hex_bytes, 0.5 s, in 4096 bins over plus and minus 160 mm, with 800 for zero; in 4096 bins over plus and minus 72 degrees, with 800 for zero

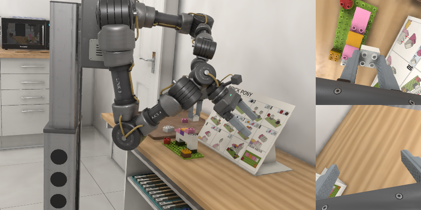R 309 314 1123, 76 63 -17, -36 19 -91, 110. L 186 413 1559, 0 100 0, 84 0 55, 30. Base. Camera 566, 2 24 97, 100 -7 0

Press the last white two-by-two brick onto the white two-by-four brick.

80080080080080080000057564487B8047F789CFFC800800800
